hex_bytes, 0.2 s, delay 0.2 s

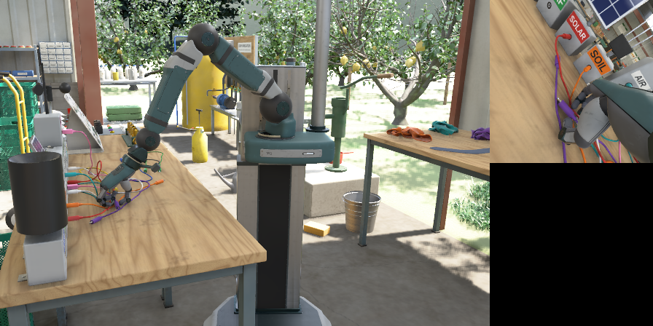R -404 483 1284, -8 99 11, -83 -1 -55, 12, tips 17 28 106, 18 66 107, 7 43 74. Base. Camera 482, 0 25 97, 100 -1 0

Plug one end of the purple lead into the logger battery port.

8007FF808800800800E3F8038188028017E080F800800800800800800
